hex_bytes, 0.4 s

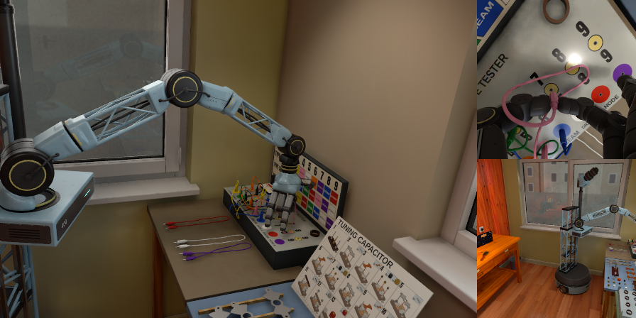R 238 750 1416, 3 99 -11, -48 -8 -88, 6, tips 0 -19 158, 30 94 176, 0 10 160, -30 94 176. Base. Camera 1631, 3 35 94, 100 -8 0

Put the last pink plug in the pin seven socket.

7EB7E586881A80B803FFF800800800800800800800800800800800800800800800
